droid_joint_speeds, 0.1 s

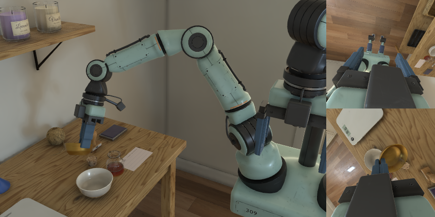R joints -50 -12 -105 88 11 55 -41, 203 -600 942, 43 0 -90, -43 -88 -20, 5. L joints -53 25 -6 52 -19 110 40, 296 -24 1154, 0 0 -100, 0 -100 0, 94. Torso joints 245. Camera 803 8 1470, -78 -44 -45, -49 87 0

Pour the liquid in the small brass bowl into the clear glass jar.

[-1.34, -0.30, -0.80, -0.54, -1.31, 0.23, 0.73, 1.00, 0.00, -0.01, 0.00, 0.03, 0.00, -0.01, 0.01, 0.00, 0.002]
